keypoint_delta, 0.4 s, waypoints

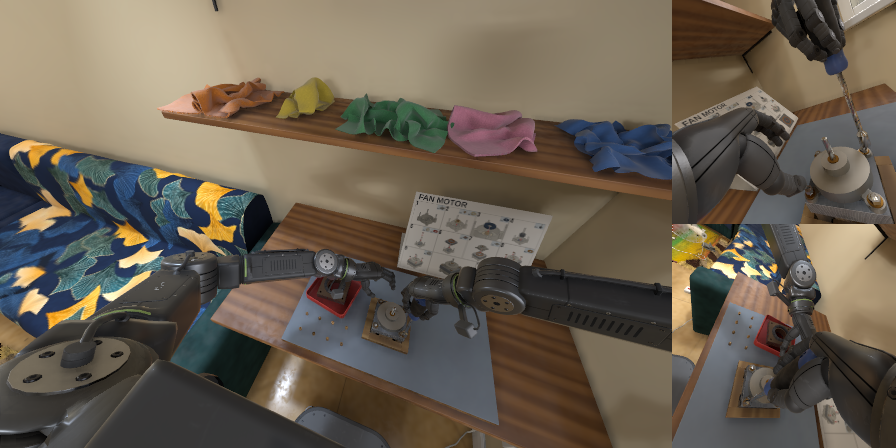R 183 508 218, -1 99 -13, -71 9 70, 19, tips 12 22 104, 20 52 105, 5 56 105, -9 36 47, -18 35 43. L 134 601 321, 48 85 -19, -86 43 -25, 49, tips 13 -8 104, 20 -70 106, 5 -70 105, -8 -34 55, -18 -33 50. Base. Camera 753, 0 71 70, 100 0 0

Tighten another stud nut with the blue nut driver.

R492498497519502540527499477t500509498i499498499m500493498r500500500l500500500 L500500500496502499504498502t500500500i500500500m500500500r500500500l500500500 B500500500
